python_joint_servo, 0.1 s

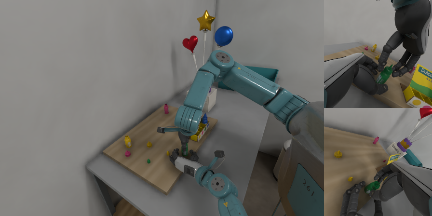R joints 139 34 -124 107 104 -105 166, 487 -273 82, 3 2 -100, -27 -96 -2, 32, tips 14 24 124, 24 71 126, 7 70 125. L joints 78 0 -86 91 7 -35 137, 490 -265 46, -13 -94 -33, -99 14 0, 43, tips 15 -17 124, 21 -76 125, 4 -76 125. Torso joints 175. Base. Camera 575 215 555, -2 -86 -51, -100 6 -7
right.servo_j([2.430, 0.596, -2.162, 1.860, 1.823, -1.841, 2.899])
right.gripper.move(0.032)
right.move_thumb(0.014, 0.024, 0.124)
right.move_index(0.024, 0.071, 0.126)
right.move_middle(0.007, 0.070, 0.125)
left.servo_j([1.358, 0.008, -1.493, 1.597, 0.128, -0.613, 2.388])
left.gripper.move(0.043)
left.move_thumb(0.015, -0.017, 0.124)
left.move_index(0.021, -0.076, 0.125)
left.move_middle(0.004, -0.076, 0.125)
torso.move(0.175)
base.move(0.000, 0.000, 0.000)

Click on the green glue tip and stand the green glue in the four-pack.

right.servo_j([2.431, 0.596, -2.161, 1.856, 1.822, -1.843, 2.894])
right.move_thumb(0.015, 0.024, 0.124)
right.move_index(0.024, 0.070, 0.126)
right.move_middle(0.007, 0.071, 0.125)
left.move_thumb(0.015, -0.018, 0.124)
